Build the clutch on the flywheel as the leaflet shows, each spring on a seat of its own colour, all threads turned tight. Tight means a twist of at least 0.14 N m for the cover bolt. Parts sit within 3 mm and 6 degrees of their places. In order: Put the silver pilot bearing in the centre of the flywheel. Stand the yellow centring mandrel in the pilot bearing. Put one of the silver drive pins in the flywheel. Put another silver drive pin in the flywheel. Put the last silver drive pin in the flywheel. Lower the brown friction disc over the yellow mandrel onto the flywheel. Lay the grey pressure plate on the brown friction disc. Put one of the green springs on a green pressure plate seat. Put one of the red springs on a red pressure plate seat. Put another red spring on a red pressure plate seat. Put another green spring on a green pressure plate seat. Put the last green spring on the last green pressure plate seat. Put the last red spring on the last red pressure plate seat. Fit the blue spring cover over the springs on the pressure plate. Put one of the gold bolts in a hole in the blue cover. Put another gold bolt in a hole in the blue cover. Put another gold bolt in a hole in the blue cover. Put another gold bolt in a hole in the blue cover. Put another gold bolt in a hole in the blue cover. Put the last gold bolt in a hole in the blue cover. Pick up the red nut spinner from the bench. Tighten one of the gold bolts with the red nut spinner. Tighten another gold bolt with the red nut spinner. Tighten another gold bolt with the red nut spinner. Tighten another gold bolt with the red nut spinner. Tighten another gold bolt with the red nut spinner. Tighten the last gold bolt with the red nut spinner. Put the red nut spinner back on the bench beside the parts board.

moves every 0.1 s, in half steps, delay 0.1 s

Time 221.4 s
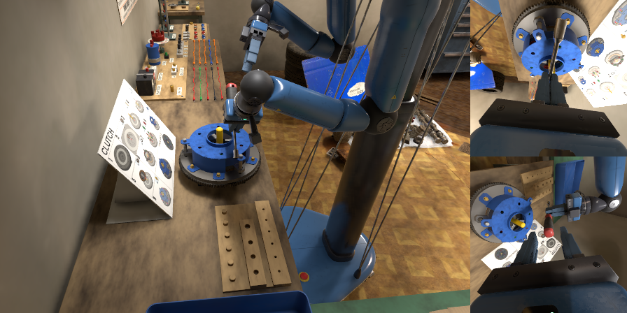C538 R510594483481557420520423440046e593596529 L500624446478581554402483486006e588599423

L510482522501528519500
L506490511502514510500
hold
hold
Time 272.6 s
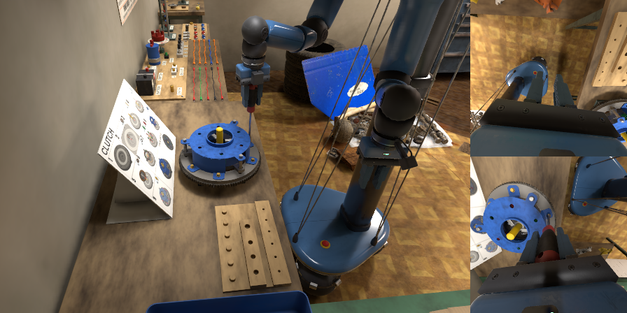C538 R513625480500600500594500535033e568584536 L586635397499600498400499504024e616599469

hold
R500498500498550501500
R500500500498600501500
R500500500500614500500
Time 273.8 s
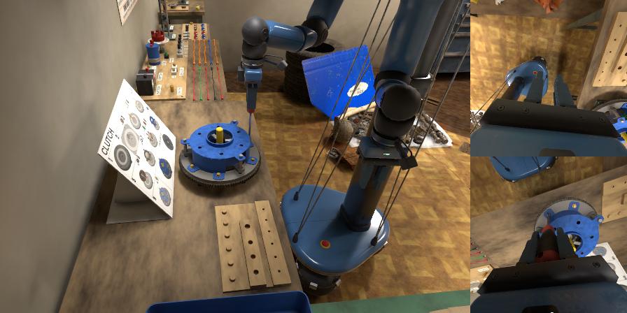C538 R513625480500600500488500401033e568583536 L586635397499600498400499504024e616599469

R500500500500616500500
R501500502500616500500
R501500502500618500500
R500500500500618500500
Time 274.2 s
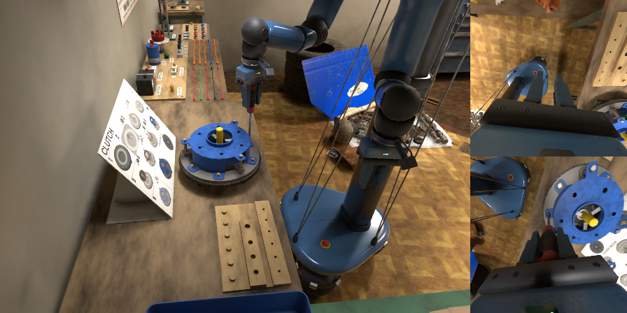C538 R513625480500600500415500447033e568583536 L586635397499600498400499504024e616599469

R500500500500618500500
R500500500500618500500
R500500500500608500510
R500500500500568500500
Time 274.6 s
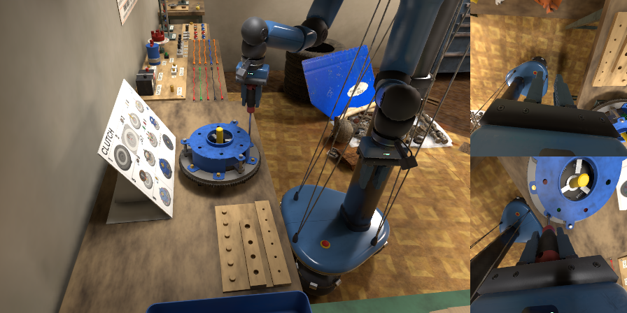C538 R513625480500600500402500522033e567583536 L586635397499600498400499504024e616599469

R502500499500524500500
hold
R500500500500492500500
R500498500500450500500
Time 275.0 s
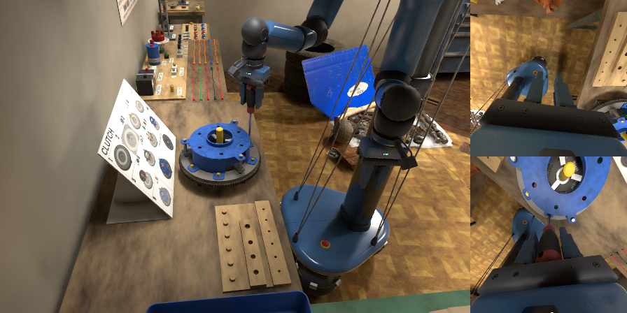C538 R513625480500600500413500550043e568583536 L586635397499600498400499504024e616599469

R500498500498406501500
R500498500498386501500
R501500502501384502500
R500500500501384502500
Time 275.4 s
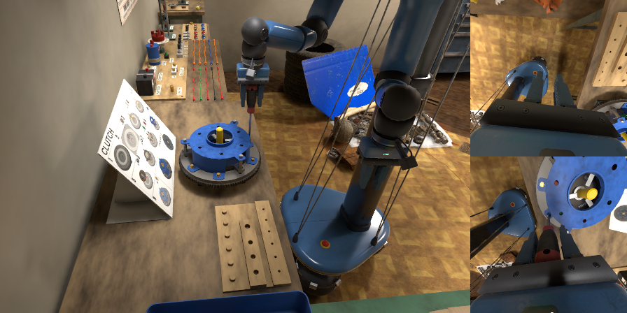C538 R513625480500600500400500493043e568584536 L586635397499600498400499504024e616599469

R500500500500382500500
R500498500500382500500
R500498500500384500500
R500500500500384500500
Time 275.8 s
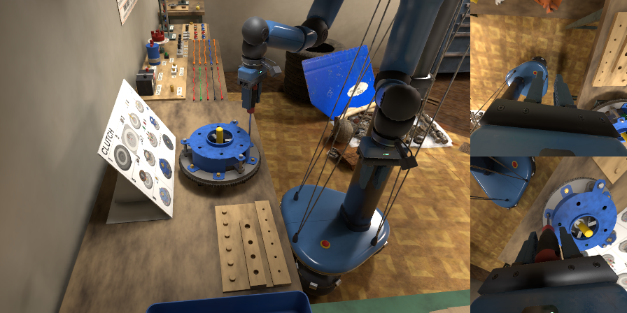C538 R513625480500600500452499412043e568584536 L586635397499600498400499504024e616599469

R500500500500382500500
R501500502500382500500
R501500502500384500500
R500500500500384500500
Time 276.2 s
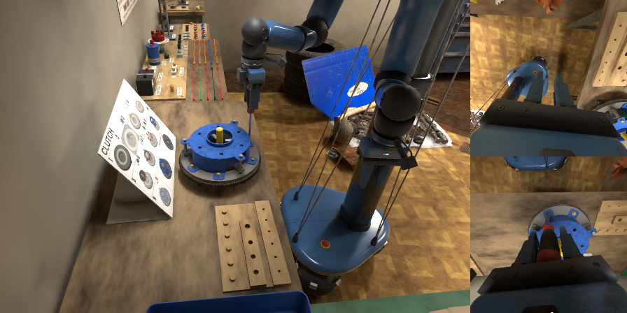C538 R513625480500600499538499408043e568584536 L586635397499600498400499504024e616599469

R500498500501384502500
R500498500501384502500
R502500499500382500500
R500500500500382500500
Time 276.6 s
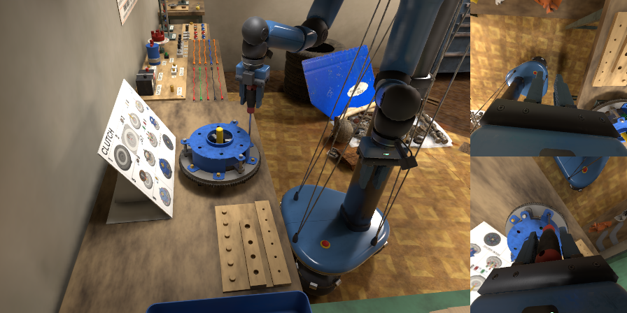C538 R513625480500600500596500471043e568584536 L586635397499600498400499504024e616599469

R500500500500384500500
R500500500500384500500
R500498500501382502500
R500498500501384502500
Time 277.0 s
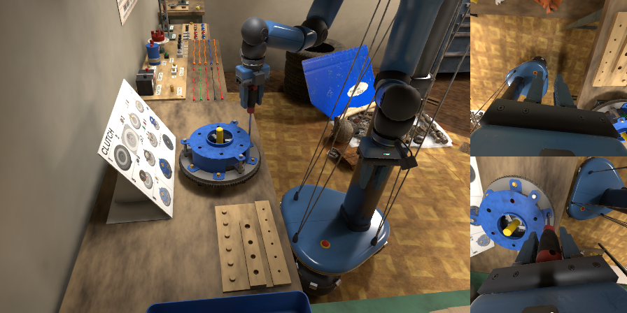C538 R513625480500600500583500556043e568584536 L586635397499600498400499504024e616599469

R500500500500384500500
R501500502500382500500
R501500502500382500500
R500500500500384500500
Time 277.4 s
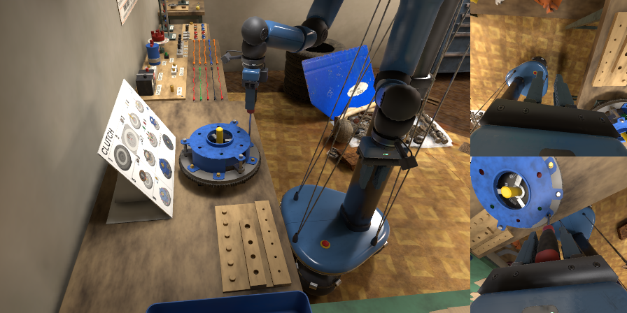C538 R513625480500600500508500600043e568584536 L586635397499600498400499504024e616599469

R500498500500392500460
R500498500500432500460
R502500499500476500460
R502500499500498500462
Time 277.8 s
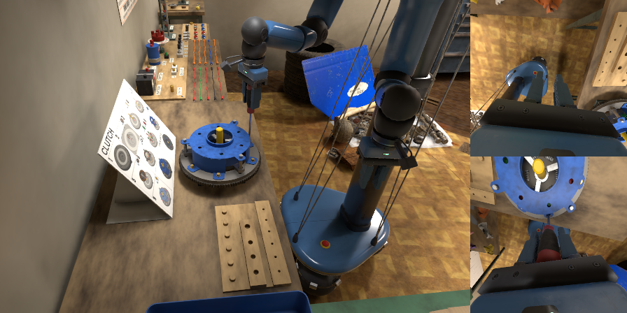C538 R513625480500600500447500585033e568583536 L586635397499600498400499504024e616599469

hold
R500500500
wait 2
R500500500498548501500
R500498500498598501500
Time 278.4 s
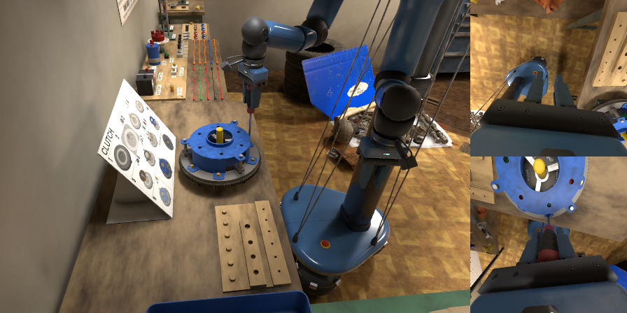C538 R513625480500600500447500585033e568583536 L586635397499600498400499504024e616599469

R500498500500616500500
R500498500500616500500
R500498500500616500500
R500500500500618500500
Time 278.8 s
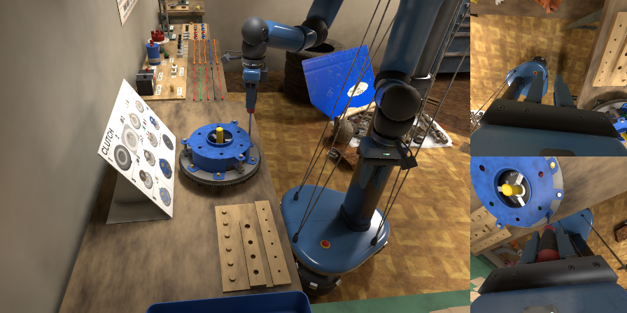C538 R513625480500600500525500597033e568583536 L586635397499600498400499504024e616599469

R500500500500618500500
R500500500500616500500
R500500500500616500500
R500500500500618500500
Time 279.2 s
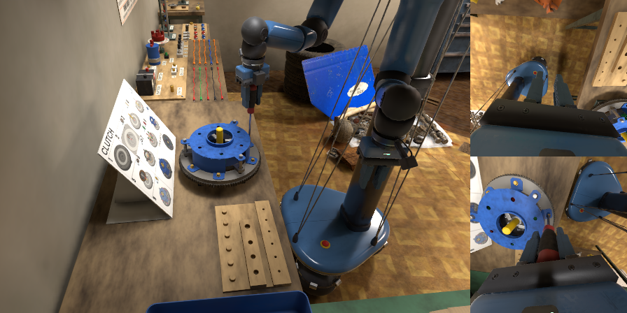C538 R513625480500600500586500551033e567583536 L586635397499600498400499504024e616599469

R500500500500618500500
R500500500500616500500
R500500500500616500500
R500500500500618500500
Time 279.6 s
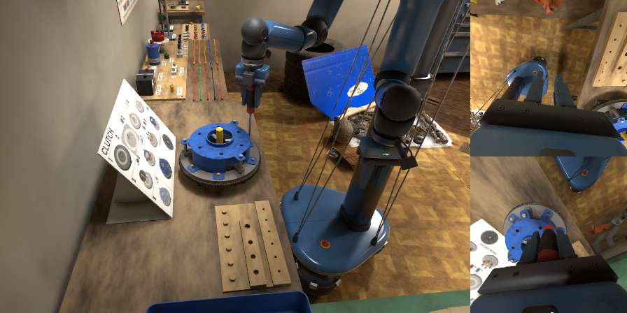C538 R513625480500600500589499455033e568583536 L586635397499600498400499504024e616599469

R500500500500618500500
R500500500500616500500
R500500500500616500500
R500500500500616500500
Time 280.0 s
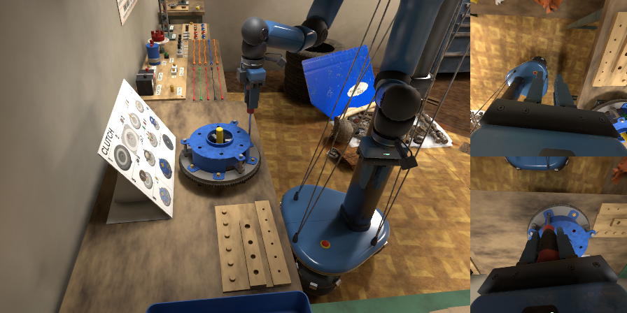C538 R513625480500600500521500402033e568584536 L586635397499600498400499504024e616599469

R500500500500616500500
R500500500500618500500
R500500500500618500500
R500500500500616500500
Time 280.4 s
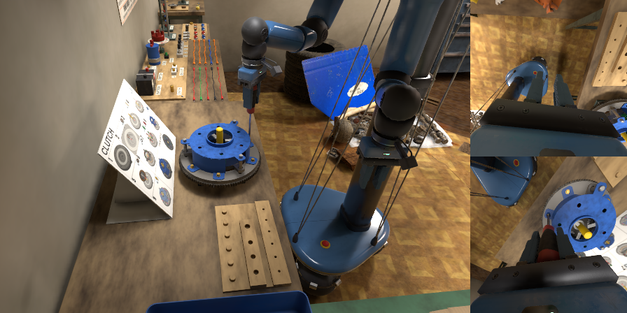C538 R513625480500600500437500422033e568584536 L586635397499600498400499504024e616599469

R500500500500616500500
R500500500500618500500
R500500500500618500500
R500500500500608500510
